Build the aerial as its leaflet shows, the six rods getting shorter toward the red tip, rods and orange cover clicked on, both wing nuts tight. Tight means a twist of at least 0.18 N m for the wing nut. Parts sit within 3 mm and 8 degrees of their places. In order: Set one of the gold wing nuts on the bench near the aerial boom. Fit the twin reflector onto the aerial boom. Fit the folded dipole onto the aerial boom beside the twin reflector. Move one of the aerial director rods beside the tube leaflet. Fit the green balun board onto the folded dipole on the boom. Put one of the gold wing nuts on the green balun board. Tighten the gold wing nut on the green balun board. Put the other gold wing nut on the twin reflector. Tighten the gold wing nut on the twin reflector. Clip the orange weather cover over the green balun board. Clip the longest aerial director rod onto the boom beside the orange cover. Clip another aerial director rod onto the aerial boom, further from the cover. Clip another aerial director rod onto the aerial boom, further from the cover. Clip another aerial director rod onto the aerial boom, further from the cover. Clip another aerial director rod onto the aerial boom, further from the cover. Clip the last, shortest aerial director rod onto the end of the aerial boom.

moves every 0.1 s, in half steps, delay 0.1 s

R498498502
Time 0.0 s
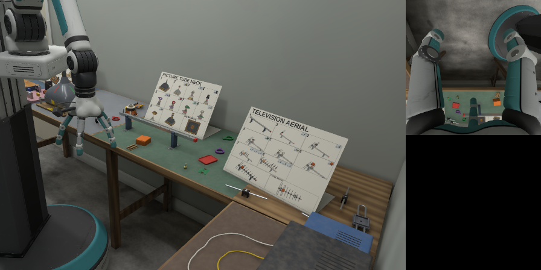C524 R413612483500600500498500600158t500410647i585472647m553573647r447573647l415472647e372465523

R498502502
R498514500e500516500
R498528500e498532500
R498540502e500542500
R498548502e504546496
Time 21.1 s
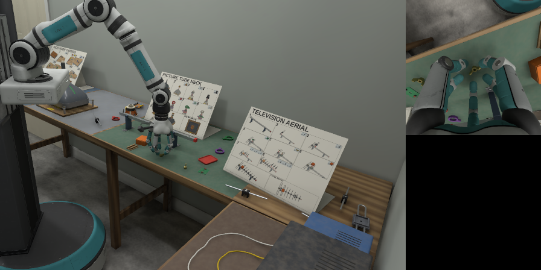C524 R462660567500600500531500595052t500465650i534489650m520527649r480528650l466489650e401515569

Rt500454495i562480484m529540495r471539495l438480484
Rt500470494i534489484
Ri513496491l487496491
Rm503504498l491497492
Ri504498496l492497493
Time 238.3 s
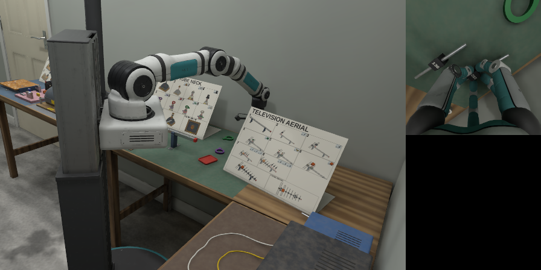C524 R576662614500600500577500563023t500488647i520494647m513519647r486519647l479494647e510554550

Rt500524481i466511474m478469473r521471475l536511473
Rt500526480i464512471m480468471r520469473l537512469
Rt500526480m486469476r513471478
Rm487469476r512471478
Rm488469476r511471478
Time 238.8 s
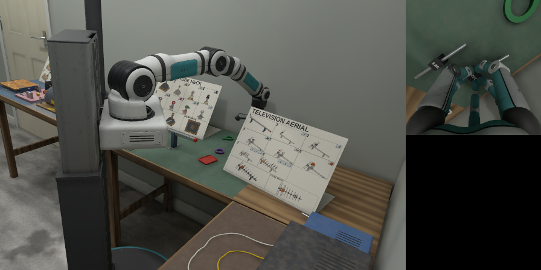C524 R576662614500600500577500563015t500489645i517495645m506516644r494517643l482494646e510554550

hold
R497492497i465511471m489468476r510470478
R492474498500496500500
R482454497500490500500m490468476r509470478l537512469
R451452489500480500500r508469479
R421462484500470500500t500527479i465512471m491467477r507469479
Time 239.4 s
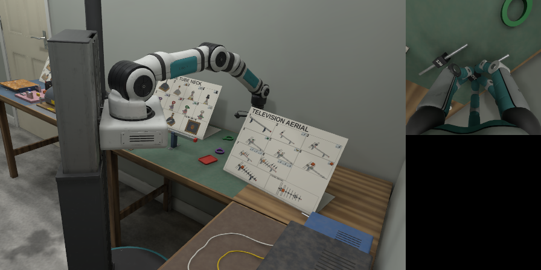C524 R574657614500600500575500566014t500489645i517494645m506516644r494516643l482494646e509548550

R405470484500462500500
R401476483500456500500t500526479i465512470m492467477r506469479
R399478482500450500500
R399478482499448502500m494467477r505469479
R399478482499446502500
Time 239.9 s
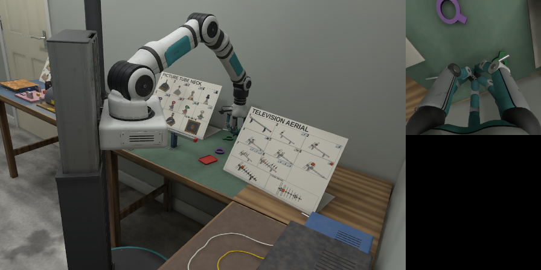C524 R546649610501600501540499592014t500489645i517494645m506516644r493516643l482494646e495519548

R399480482499444502500m495466477r504468480l536513469
R401480483498442499500
R401478483498442499500
R399478482499442502500i465513471m496466478r502468480
R399480482499444502500
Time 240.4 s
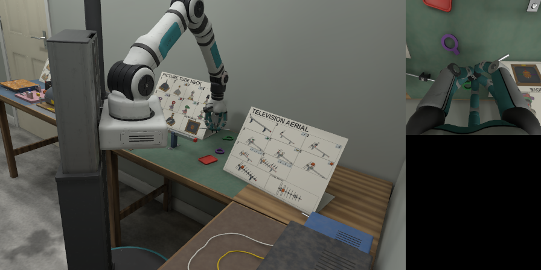C524 R521644606501600500491500600014t500489645i517494645m507516644r493516644l482494646e483507547

R401480483500446500500
R401480483500446500500t500527479m498466478r501468480l536514469
R399480482499448502500r500468481
R399480482499452502500
R401480483499456502500i465514470m499465478r499467481
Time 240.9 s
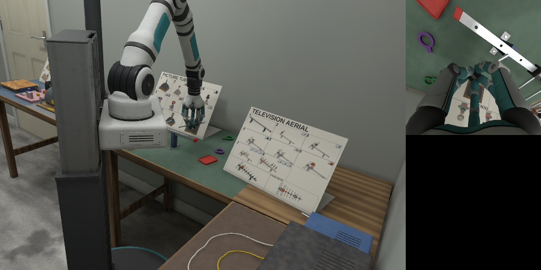C524 R490639601501600500438500578014t500489645i517494645m507516645r493516644l482494646e466495542

R405484484499462502500
R423496485500472500500m500465479r498467481
R445508490500482500500
R471510493499490502500
R492506498
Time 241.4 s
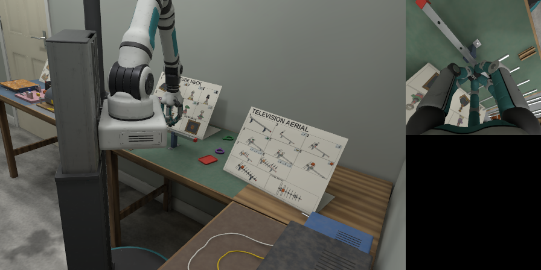C524 R469638598501600500419501558014t500489645i517494645m507516645r493516644l482494646e457492540

hold
hold
hold
R501504498
R501510496500498500500
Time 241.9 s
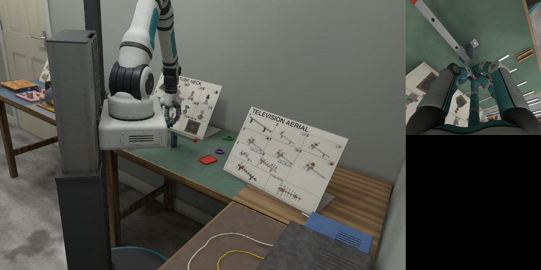C524 R469639598500600500418500558014t500489645i517494645m507516645r493516644l482494646e457492541

R501512496
R501514496
R501516498
R501514498m501465479r497467481l537514468
R499514498
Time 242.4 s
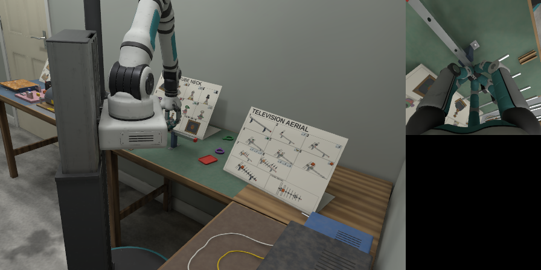C524 R469643598500600500418500557015t500489645i517494645m507516645r493516644l482494646e458495544

R499516498
R501514498
R501518496
Rt500526481i465512472m482471473r516472476l536512471
hold
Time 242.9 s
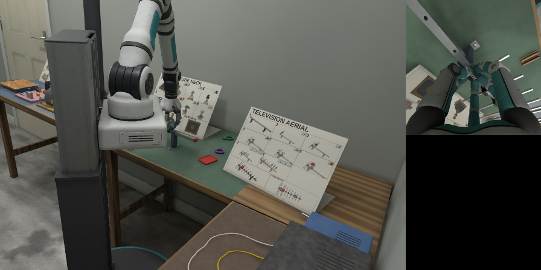C524 R469644598500600500418500557014t500489645i517494645m506516644r494516644l482494646e458495545

R499516496
hold
Rt500520487i472509481m487476482r512478483l529509480
R499506496t500507496i490503495m495491495r504492495l511504495
R499498496t500499500i500500501m500500501r500500501l500500501
R499498496i501500500m500501500r500501500l499500500
Rt500500499m500500499
